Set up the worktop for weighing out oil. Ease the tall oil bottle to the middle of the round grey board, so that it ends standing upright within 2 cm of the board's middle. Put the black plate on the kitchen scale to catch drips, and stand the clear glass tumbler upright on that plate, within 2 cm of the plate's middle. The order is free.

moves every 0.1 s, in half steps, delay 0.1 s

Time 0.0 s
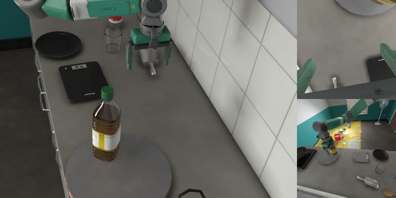C541 R514698513500600500405500470110e429651523

hold
R498502501497502499500
R496508499492504501500
R490518497483506500500
R485526495475510500500
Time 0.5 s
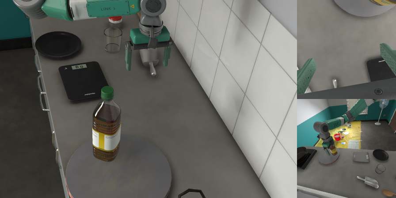C541 R513700513500600495404498472110e428651524

R482532496468514501500
R479534495466516499500
R479536495464516500500
R476536493464516500500e486514514
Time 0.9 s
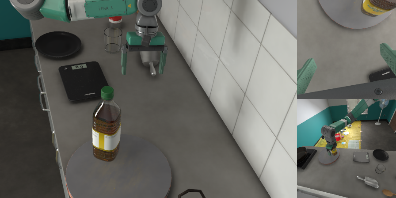C541 R509706512498596473402493483110e424655527

R479536495462516501500e491512512
R477532495464516500500e494512513
R478532497464516500500e499516515
R477532495461516499500e503516516
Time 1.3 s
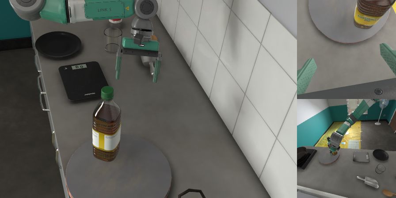C541 R505713511494587450401491496110e423658530

R478532497464516500500e507516514
R478532497464516500500
R476532498464516500500
R476530498464516500500
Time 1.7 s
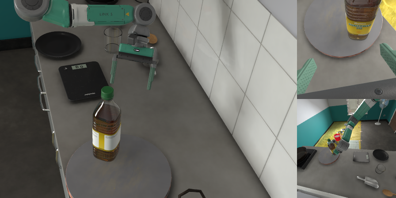C541 R500720510488572431401492509110e424661533

R477532495464516500500
R476534492462516501500
R474536481464516500500
R475536471466516499500
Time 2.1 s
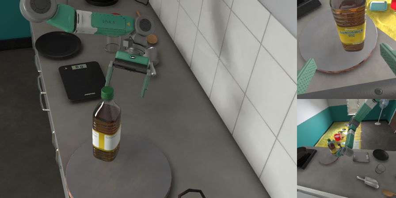C541 R496726508479553418403496522110e428666538

R479534465472512499500e527510516
R485528469478508499500
R490516478487504500500
hold
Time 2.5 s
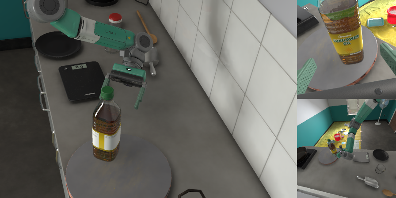C541 R492732502474539412404500529110e433667541

hold
hold
R497506486500502500497
R492512471
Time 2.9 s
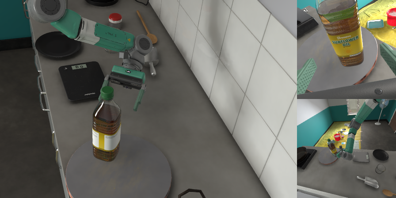C541 R492732501473539412404500529107e433667541

R485522450500502500497
R479530435
R477534423502500499497
R477534421502500499500e504490486
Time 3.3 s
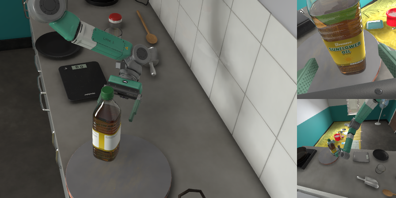C541 R488737489472539412405500530101e433667540

R479530429502500499497e508490487
R484526442500500500500e510494492
R487518458500500500497e507496495
R489514470
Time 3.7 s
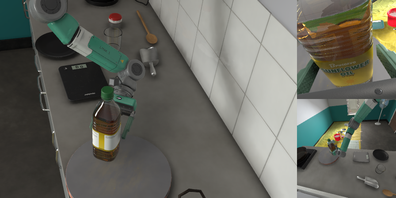C541 R485743477472539412405500530095e435665538

R494508483502500499497
R498504494
R500500500500500500496
R500500500
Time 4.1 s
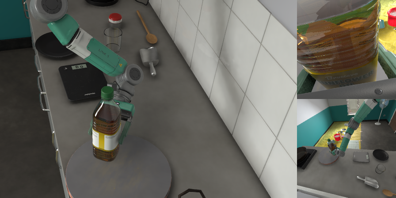C541 R484744475472539412405500530088e435665538

R500500500500500500497
hold
R500500500500500500497
hold
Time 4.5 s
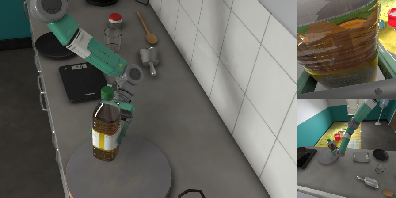C541 R484744475472539412405500530082e435665538

R500500500500500500497
hold
R500500500500500500497
hold
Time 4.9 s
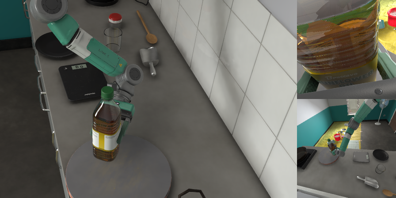C541 R484744475472539412405500530078e435665538

R500500500500500500497
hold
R500500500500500500497
R500500500500500500497
R500500500500500500497
R500500500500500500497
R500500500500500500497
R500500500500500500497
R500500500500500500497
R500500500500500500497
R500500500500500500497
R504498492500500500497
R512498479500500500497
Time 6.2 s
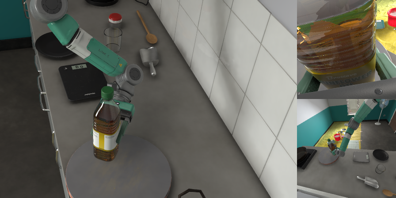C541 R484744475472539412405500530075e435665538

R524496460
R534496446
R540496439
R541496437
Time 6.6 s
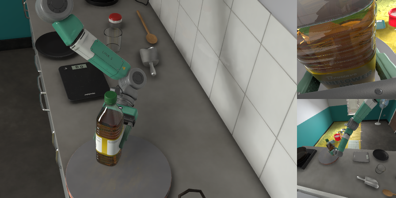C541 R488744467472539413405500531075e444663537

R539498442
R532500453
R523500469
R512500487
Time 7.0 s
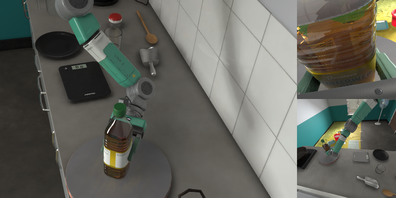C541 R495744456472539412405500531075e459660541

hold
R502500499
hold
R502500499500500500535
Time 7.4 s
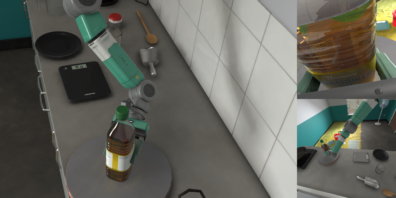C541 R496744455472539412405500531075e461660541

hold
hold
hold
R501498502
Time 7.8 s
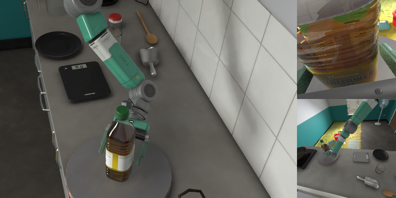C541 R496744455472539412405500531110e461660541

R505494515
R509486531
R518476557e450500477
R523464579e450502479
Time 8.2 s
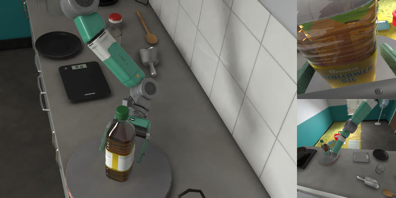C541 R497742459472539412405500531110e455661538

R530458591e457504487
R527458590e471506495
R522464569
R514472546
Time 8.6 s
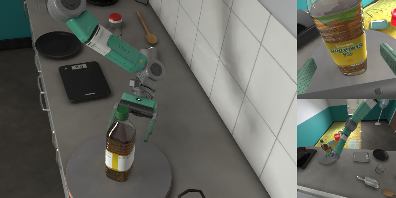C541 R503734476472540412405500530110e448662536

R507484521
R503494509
hold
hold
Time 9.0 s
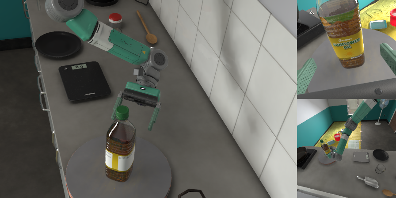C541 R504731480472539412405500531110e447662536

hold
B496500500
B485500500
B470500500
B456500500
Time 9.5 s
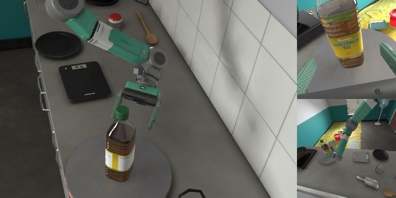C541 R503731484472539412405500531110e446662542

B445499500
B441499500
B441500500
B448500500
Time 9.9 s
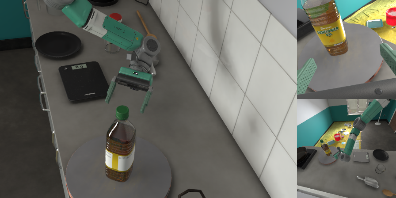C541 R496731506472539412405500531110e438662564

B460499500
B474499499
hold
hold
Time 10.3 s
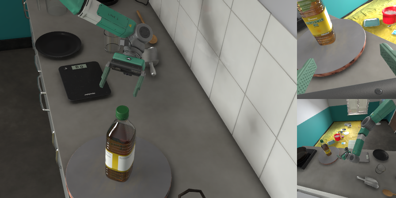C541 R491731520472539412405500531110e434662576

hold
hold
hold
hold
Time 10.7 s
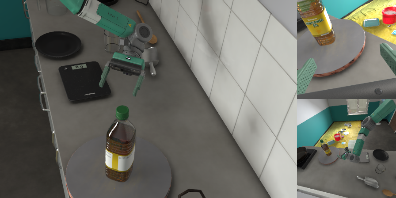C541 R491731519472539412405500531110e435662575

R490504508503502497497
R478510516507506491500
R458520532513514483492
R445528543517518477484
